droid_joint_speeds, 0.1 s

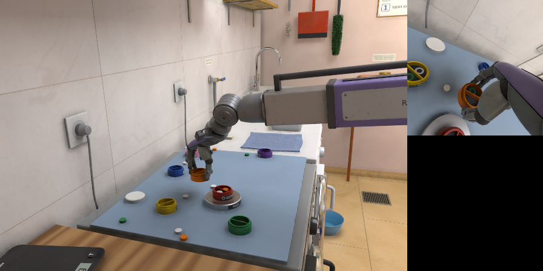R joints -12 83 118 -20 -51 34, 745 114 930, 1 0 -100, 97 -23 1, 49, tips 16 14 122, 24 77 123, 6 78 122, -8 28 66, -17 31 57. Torso joints 699. Base. Camera 188 813 1307, 58 -76 -28, -80 -60 -4

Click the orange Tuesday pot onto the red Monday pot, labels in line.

[-0.13, 0.02, -0.004, -0.46, -0.39, 0.96, 0.64, 0.000, 0.000, 0.000, 0.000, 0.000, 0.000, 0.000, 0.000, 0.000, 0.000, 0.000, 0.000, 0.000, 0.000, 0.000, 0.000, 0.000, 0.000, 0.00]
